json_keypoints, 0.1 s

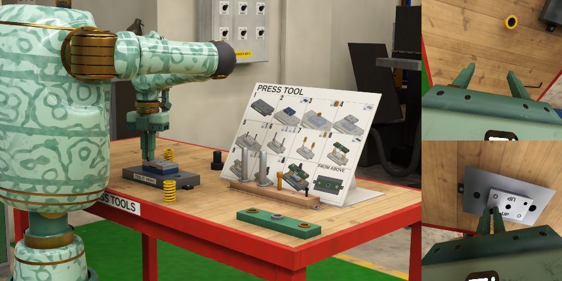R 300 49 72, -1 -1 -100, 67 -74 0, 8. L 431 303 159, -1 0 -100, -97 -26 0, 72. Base. Camera -397 -1616 439, 47 87 -18, 88 -47 0
{"right": {"points": [301.0, 49.4, 192.5, 290.4, 59.2, 72.5, 309.4, 38.1, 72.4]}, "left": {"points": [431.8, 302.3, 279.2, 386.8, 290.6, 159.4, 475.5, 314.4, 159.0]}, "base": [0.0, 0.0, 0.000]}

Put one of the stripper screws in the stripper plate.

{"right": {"points": [301.1, 49.3, 192.3, 297.2, 58.8, 72.3, 302.1, 39.4, 72.3]}, "left": {"points": [431.8, 302.5, 279.1, 386.8, 290.7, 159.4, 475.6, 314.5, 158.9]}, "base": [0.1, 0.1, 0.000]}
